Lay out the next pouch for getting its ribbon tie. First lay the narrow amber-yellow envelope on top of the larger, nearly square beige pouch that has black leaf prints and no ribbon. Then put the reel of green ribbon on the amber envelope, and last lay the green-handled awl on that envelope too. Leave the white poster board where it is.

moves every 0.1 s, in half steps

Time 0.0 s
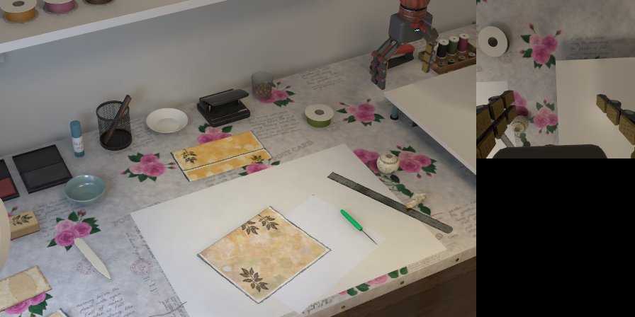C539 R606767666500600500589500545132e656626606

R503496499
R491498496499504502500
R473502491496512503500
R450508484494522504500
R434512481491528504500
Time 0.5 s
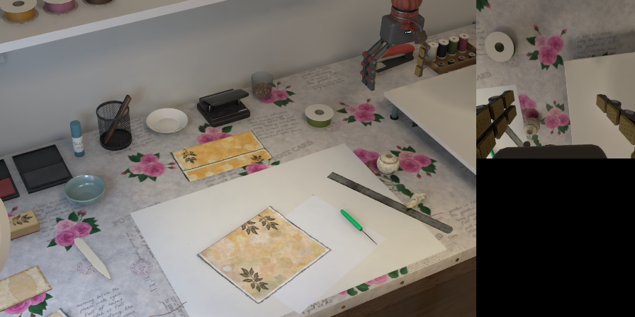C539 R600768664499600497592502538132e653628607

R421516479491532504500
R418514477490536506500
R416514476489536508500
R417514474487536507500
R416514476487536507500
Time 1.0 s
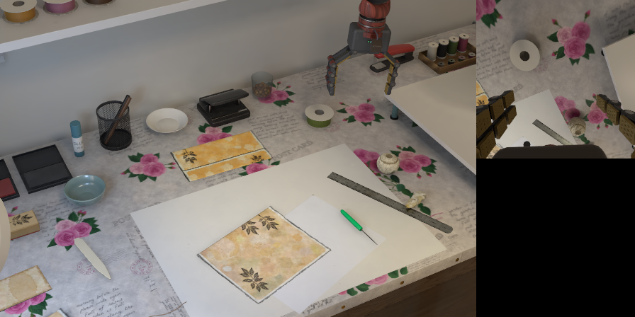C539 R576774658492599488600508504132e642637608

R413514477489536508500
R414516475489536508500
R414514475489536508500
R416514476489536508500
R416514476489536508500
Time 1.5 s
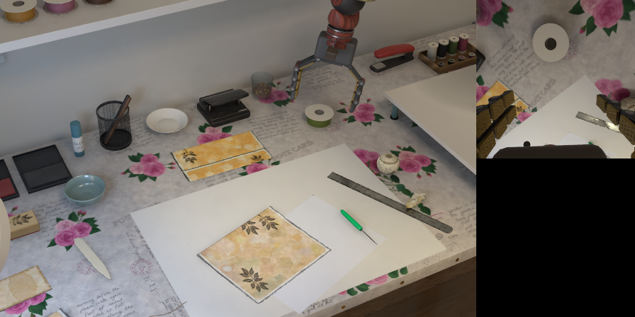C539 R554779651483597483595512471132e632648608

R413514477489538508500
R413514477489538508500
R416514476489536508500
R416514476489536508500
R416514476490536506500
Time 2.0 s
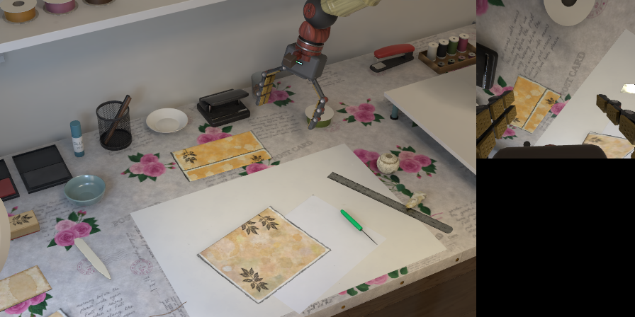C539 R531783645473594481580511441132e623659607

R415514478492536507500
R413514477491536509500
R415512478491538509500
R417512479489536508500
R419512480489536508500
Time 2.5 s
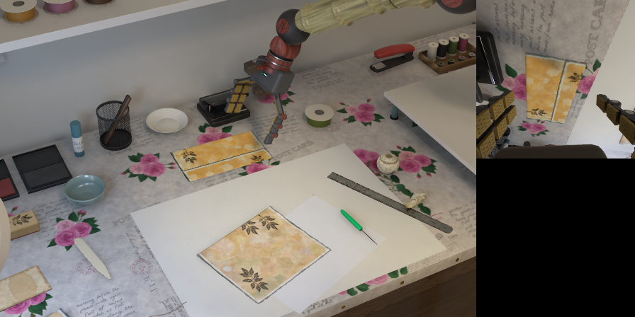C539 R508788640463591483556507418132e615672603

R429512481492530507500
R445508484495524506500
R467500490497516505500
R488496496
hold
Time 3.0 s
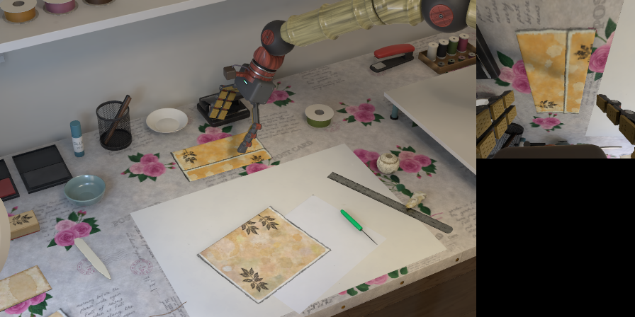C539 R498790637458589485543505410132e610681600

hold
hold
R503496499
R499498497
R492508494499500502500
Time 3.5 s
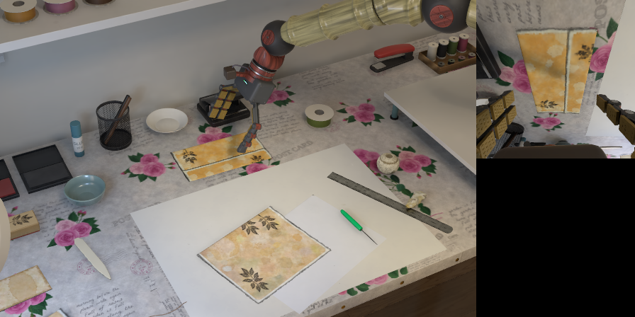C539 R497790637457589485543505410132e610681600

R484520488497502505500
R477534484499502506500
R472538484498500508500
R478540485
R487540489
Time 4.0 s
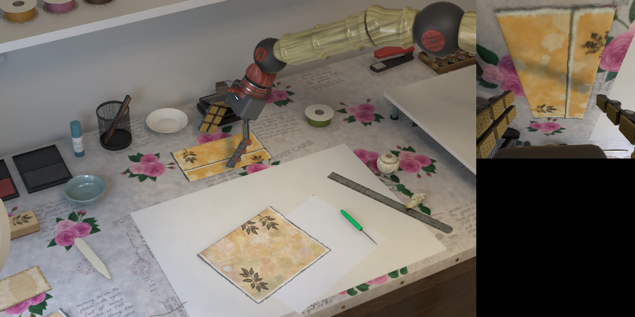C539 R491799634454587484542505410132e608694600

R496530494501502503500
R502518496
hold
hold
R505504498
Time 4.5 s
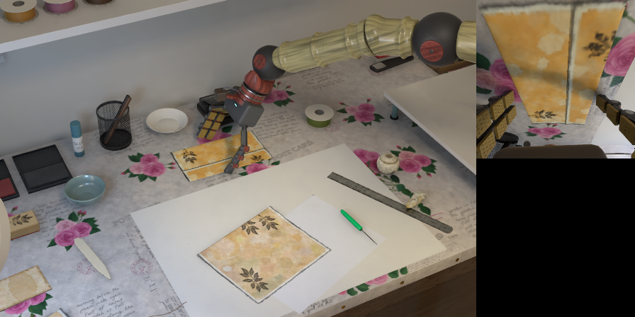C539 R490804633453587483542505409132e607700599

hold
R505504498502500501460
R505502498502500501460
R505502498504500502460
hold
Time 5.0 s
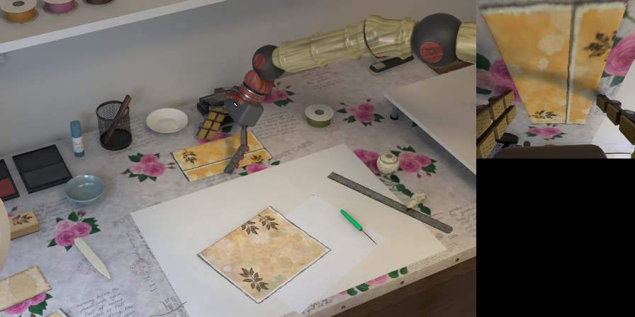C539 R490804633453587483542505409132e607701599

hold
R505504498502500501500
R503506499504500502460
R503508499504502502490
R502510496504500502490
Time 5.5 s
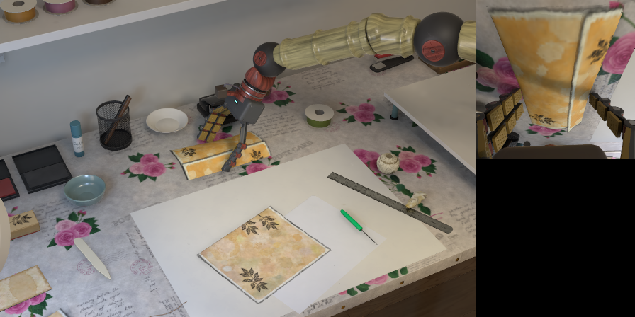C539 R490802634453587483541505409110e607700600

R503512495504500502490
R504516493502500501490
R504510496502500501490
R506506496502500501490
R506508496502500501490
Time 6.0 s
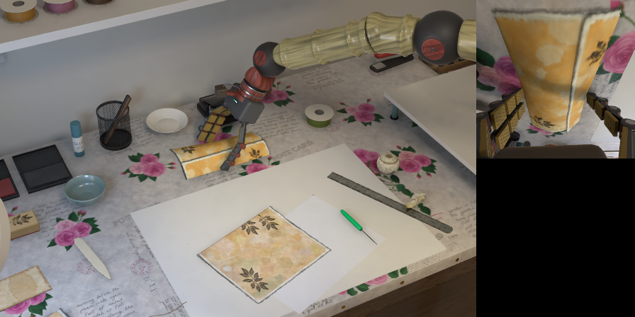C539 R490802634453587483542505409109e607699600

R504514496502500501490
R504512496502500501490
R505512494502500501490
hold
R504516493502500501490
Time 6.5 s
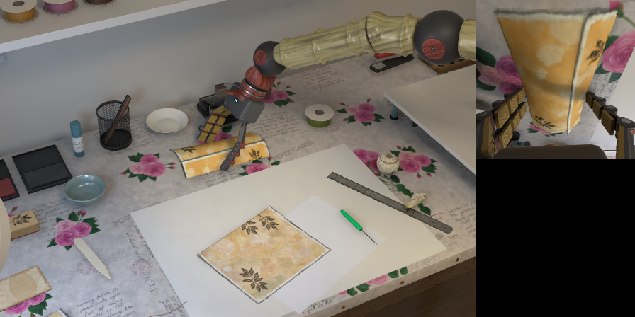C539 R490801634453587483542505409104e607699600

R504518493502500501490
R504516493502500501490
R504516493502500501490
hold
R503518495502500501490
R504520493502500501490
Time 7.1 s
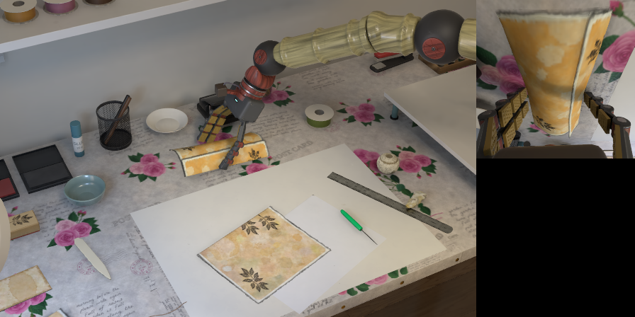C539 R490801634453587484542506409097e607699600

R504520493502500501490
R504522491502500501490
R504524491500498500490
R504524491500498500490
R504526491500498500490
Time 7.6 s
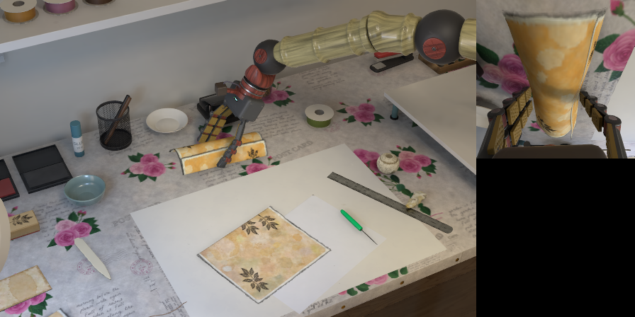C539 R490800635453587484541506409084e607699600

R505526489500498500490
R506528487500498500490
R506528487
R506526487
R506518487
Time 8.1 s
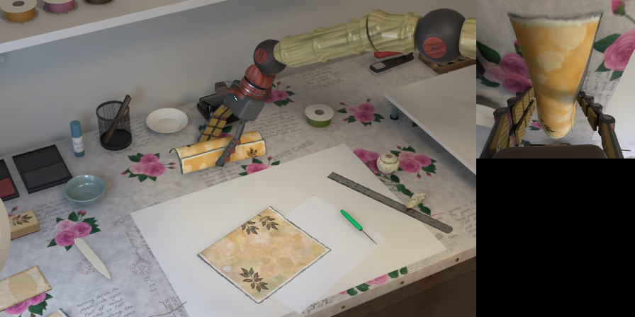C539 R490800635452587485541507409075e607698599

R506516487498500499494
R506514487
hold
hold
R506490492
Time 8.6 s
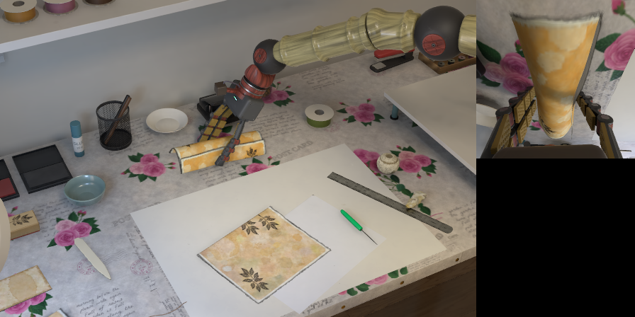C539 R490800635452587485541507409072e607696599

R507484486
R509460482
R513434478
R519416458499496502500
R527430428500492500500
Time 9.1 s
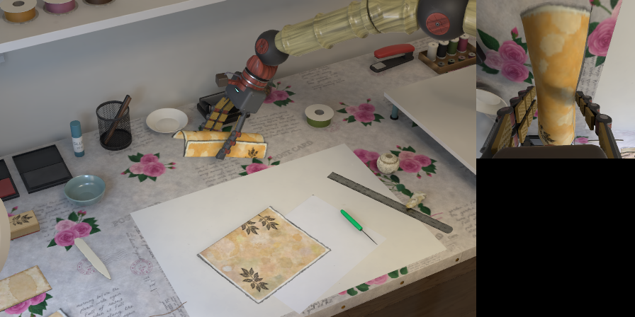C539 R491790629452586484542506410070e608681597

R531458406500488500500
R533480393498486499500
R535496390499486497500
R533494389498486499500
R535492388498486499500
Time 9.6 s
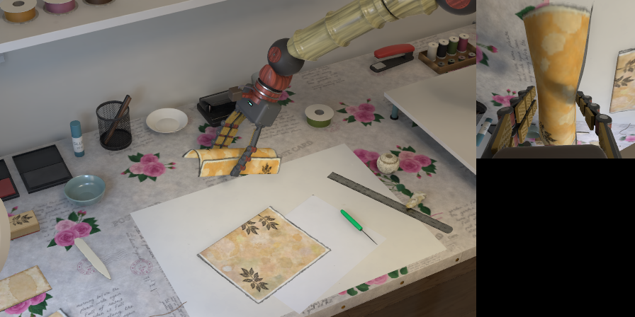C539 R499784603454587479551507415070e611662585

R537494389498486499500
R535494390500486500500
R536496391500486500500
R535494390498486499500
R535494388498486499500
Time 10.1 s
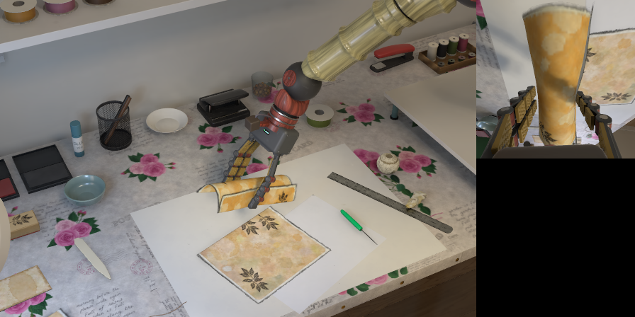C539 R508784575457587474561507421070e613652572

R535496388498486499500
R535502393498486499500
R530522408500488500500
R525542427500492500500
R517556457
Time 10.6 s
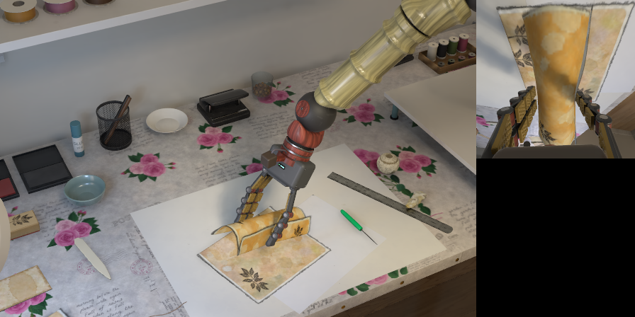C539 R516789550460587470569507428070e614651561

R507552481
R506540496
R503522499
R504508500
hold
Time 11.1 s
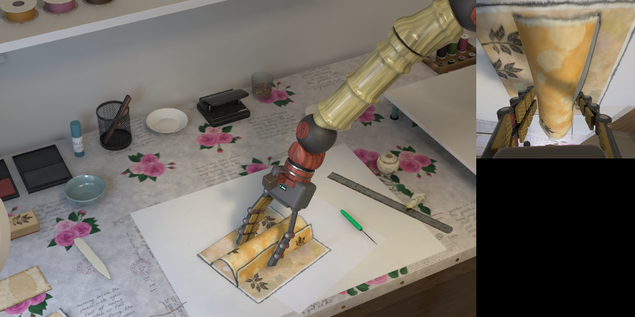C539 R516798548461587469569506428070e612658560

R502496501
hold
hold
hold
R504494497
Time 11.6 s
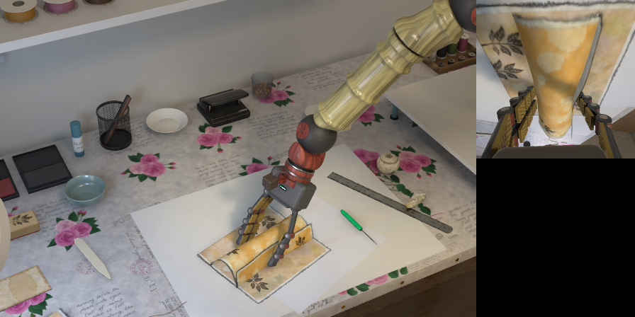C539 R516798548461587469569506428070e611658560

R505492498
hold
R504494500
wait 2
R503496499500498500540
R503496499500498500540
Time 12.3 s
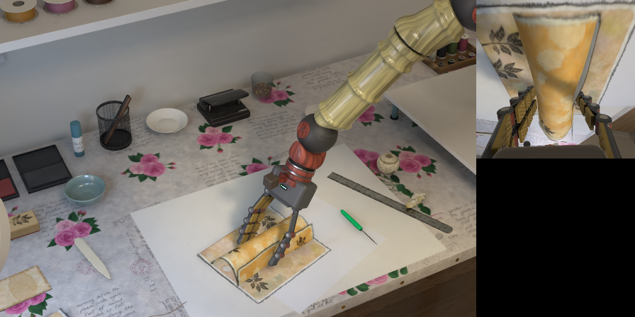C539 R517798548461587469570506428070e612657560

R503496499500500500540
R503496499500500500540
R503496499500500500540
R503496499500500500540
R504496500500500500540
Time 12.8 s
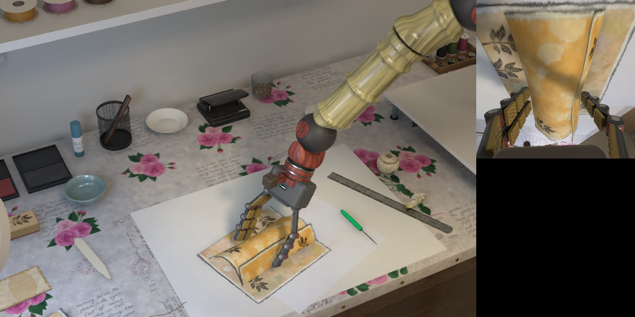C539 R516798548461587469570506428094e611657560

R504496500500500500538
hold
hold
hold
hold
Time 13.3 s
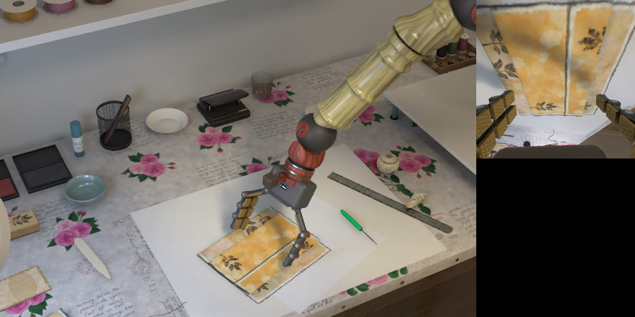C539 R517798548461587469570506428131e611657560

R503488499502498501500
R503466499504492500500
R507442508509484500500
R517430533512478499500
R526436555514474498500
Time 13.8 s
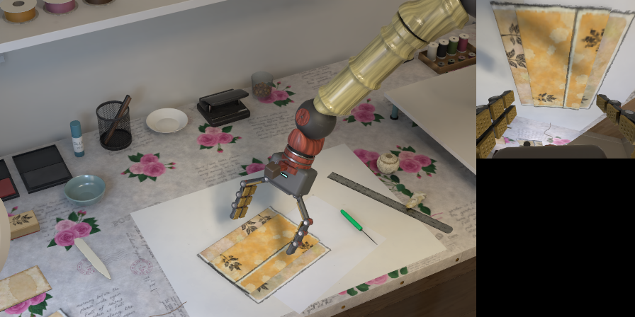C539 R518789551464588470576510436132e614650561

R529456568515470496500
R532476574518466495500
R538488590520466496500
R544490605520466496500
R548488611518466495500
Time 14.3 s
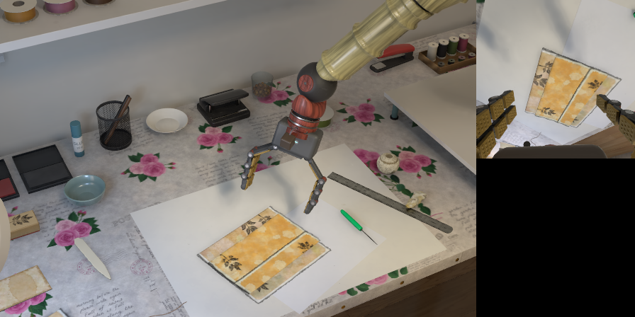C539 R526783572474593475591516462132e617644570

R550488612518468495500
R548490611520468496500
R548490611520466496500
R545490612520466496500
R545490612520468496500
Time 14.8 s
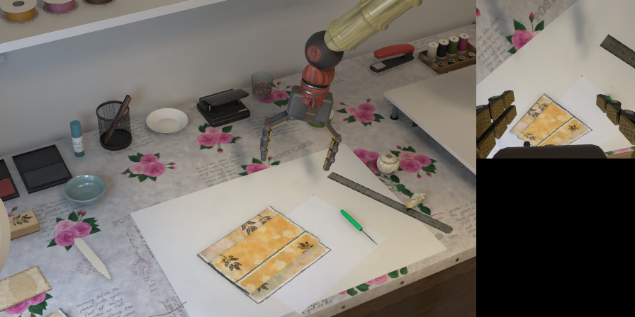C539 R537781601482597484598517494132e622642582

R546490610520468496500
R546490610520466496500
R541492605520466496500
R541496603520468496500
R539498606520470496500
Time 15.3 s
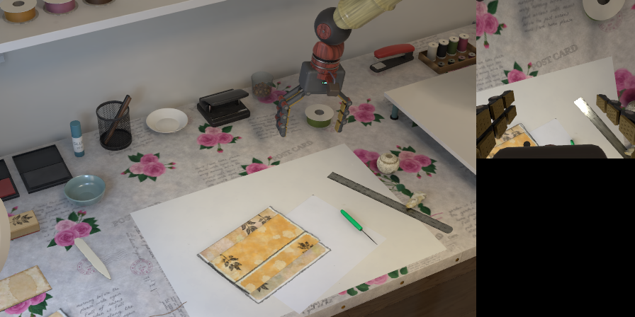C539 R547780629488599495596513525132e626643592

R539500611519470498500
R535502613519470498500
R535504613520468496500
R533504610520468496500
R531504600517472497500
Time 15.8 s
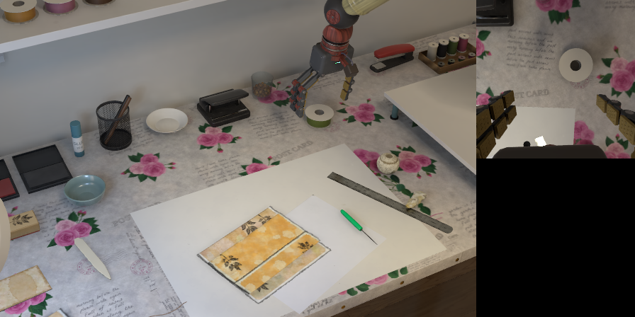C539 R556781658490599507585505553132e630647603

R525502580514478498500
R517500555512484499500
R510498525
hold
hold
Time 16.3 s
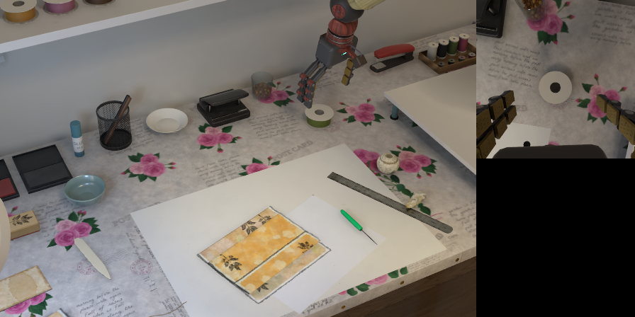C539 R559782670489599513578500563132e632649607

hold
R499518502500500500466
R497540505
R496560509
R495560511
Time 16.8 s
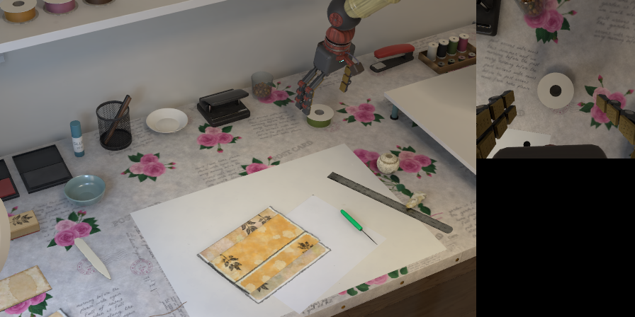C539 R558790671490599513578500563130e630656609

R496554507501500503500
R500542504
R501520503
hold
hold
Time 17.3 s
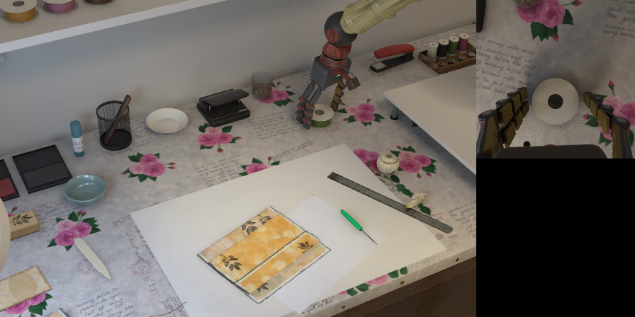C539 R557799673489599513578500563098e628663611

hold
R503498499500500500465
hold
hold
hold
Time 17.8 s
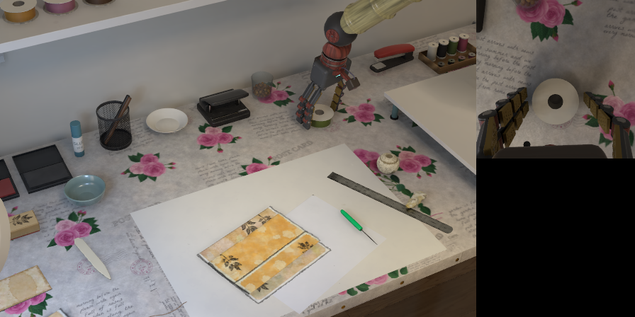C539 R557800673489599513578500563098e628663612

hold
hold
hold
hold
hold
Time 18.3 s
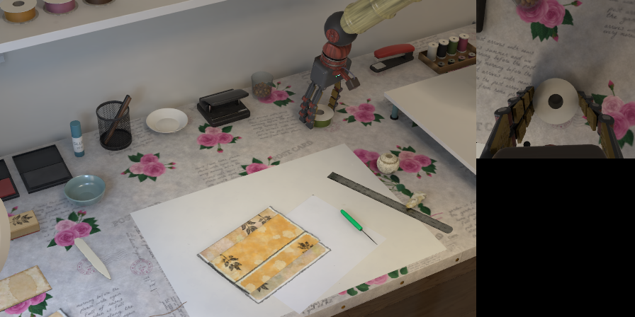C539 R557799673489598513578500563074e628663611

hold
hold
hold
R504494497
R504478496
R504456491
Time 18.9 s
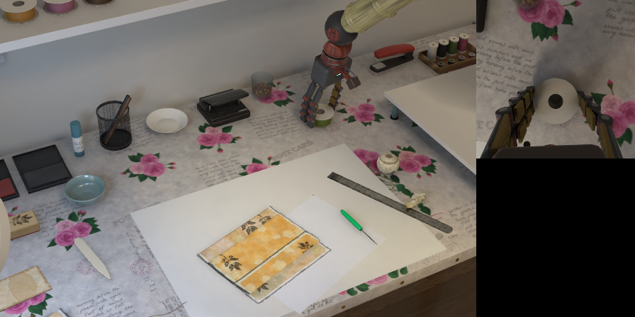C539 R558799673489598513578500563072e628662611

R503428477
R498418454
R483434427500496500500
R468462402498492499500
R459486390499492497500
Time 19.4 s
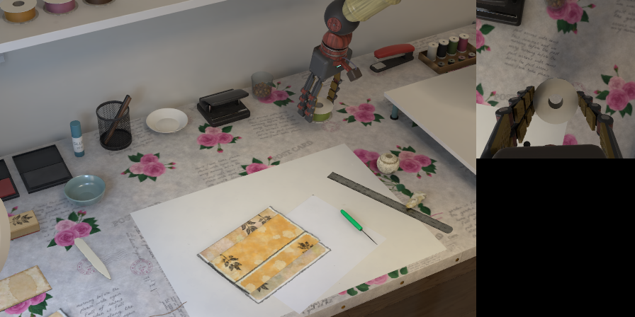C539 R554784658488598513576500565072e629648602

R456494391500492500500
R459498390500494500500
R459496388499494502500
R457492389497492501500
R457494389497492501500
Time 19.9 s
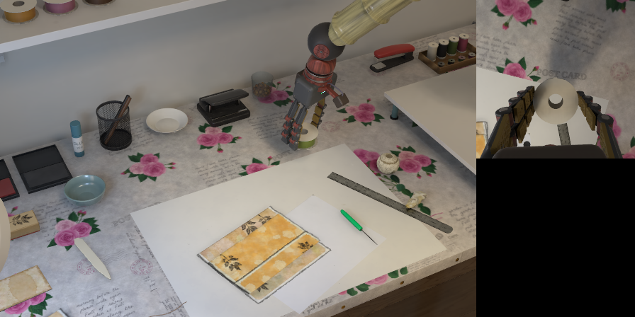C539 R543783630488598513572500569072e623645587

R457496389498494499500
R459498390500494500500
R457496389499492502500
R459496390499492502500
R459494390499494502500
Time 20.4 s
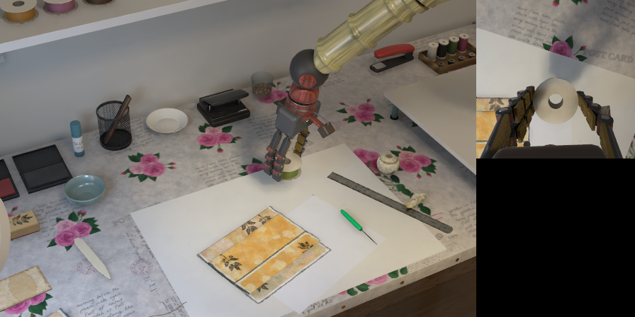C539 R530783599487598512567499574072e617645572

R459496390500494500500
R457496389497494501500
R457496389497492501500
R457496389499492502500
R457494389500492500500
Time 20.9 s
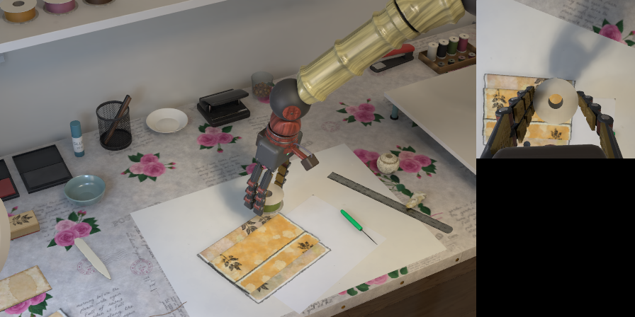C539 R519783570487598511563500578072e611648557

R459498388500494500500
R458498392499494502500
R462514396499494502500
R464530406499492502500
R478552436
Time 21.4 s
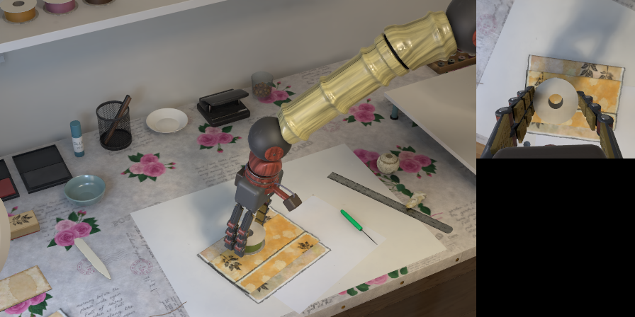C539 R508788544487598511558499581072e605658542

R491562469
R499552493
R503530499
R503510499
hold
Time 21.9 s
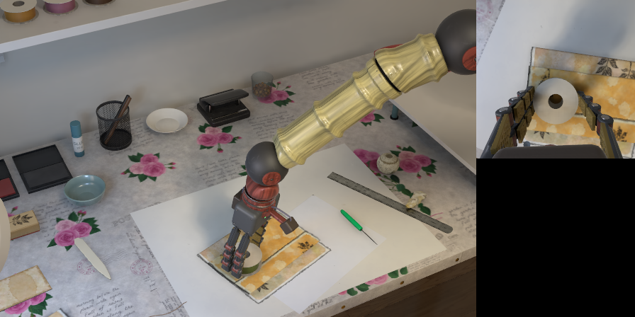C539 R508798542486598510558500581072e602666540

R503496499
hold
hold
hold
R503496499500500500516
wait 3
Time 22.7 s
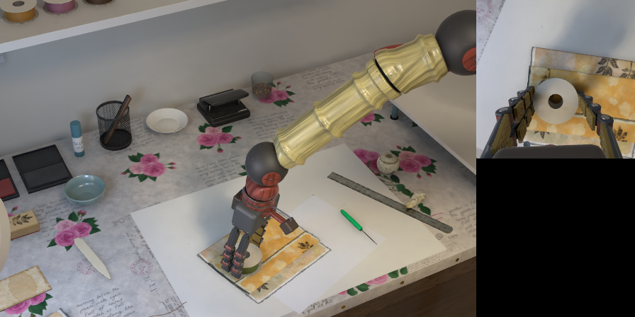C539 R508798542486598510558500581073e602667540

hold
hold
hold
hold
R504482500
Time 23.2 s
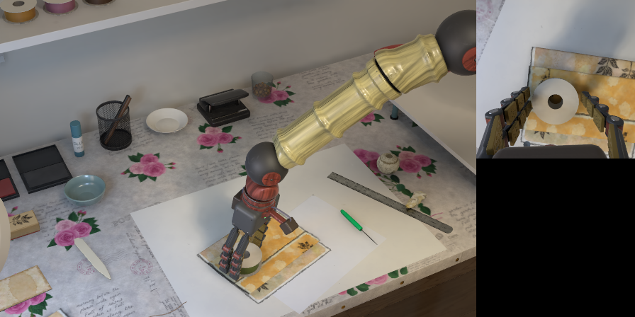C539 R508798542486598510558500581088e602667540

R508462497
R521438499
R541426507498502499500
R566434524496508498500
R589460542494516495500
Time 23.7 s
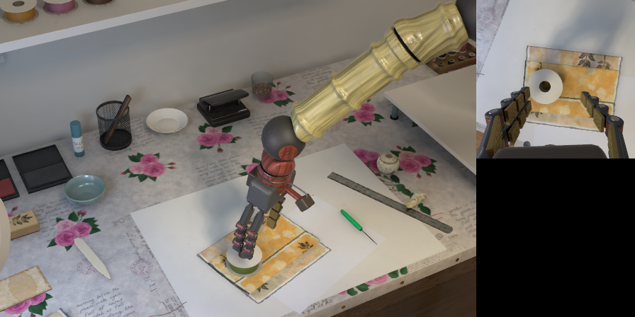C539 R517784545486599509561501579088e609652542

R602488555493520492500
R603498558493522492500
R605502559495520493500
R606500557495520493500
R608500558496518491500
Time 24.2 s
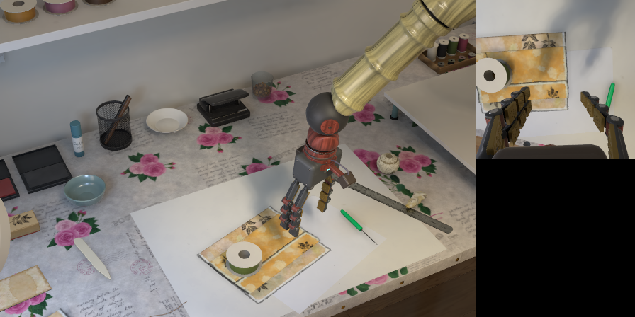C539 R543784560493600505574502567088e619639551

R605498559495518493500
R604502556495520493500
R597506552493522492500
R579516544495518493500
R551528528496512494500
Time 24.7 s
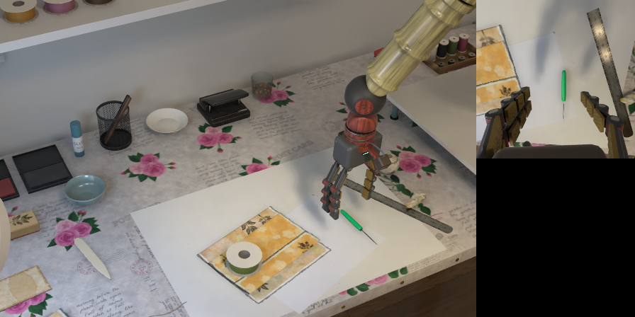C539 R566787574498600500584501554088e627632561

R525528512
R510516503499504497500
hold
hold
hold
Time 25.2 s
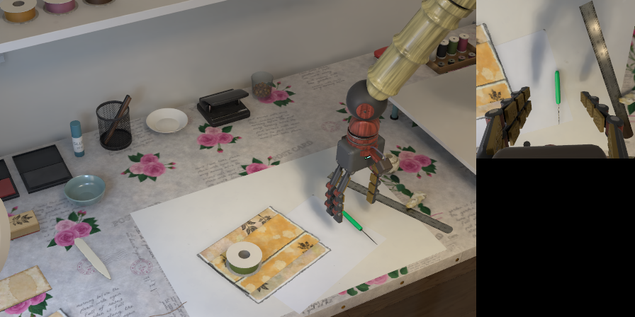C539 R568791574500600499586500552088e626634563

R503500499502500501460
R503504499502500501460
R504508500500500500460
R504508500
R504508500
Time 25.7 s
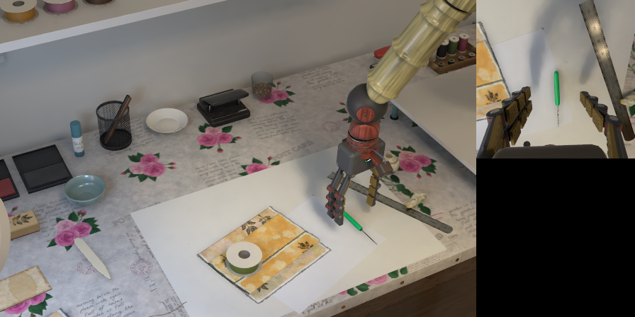C539 R568793575500600500586500552083e626636563

R504508500500500500460
R504508500500500500460
R504508500500500500460
R503508499502500501460
R504508500502500501468
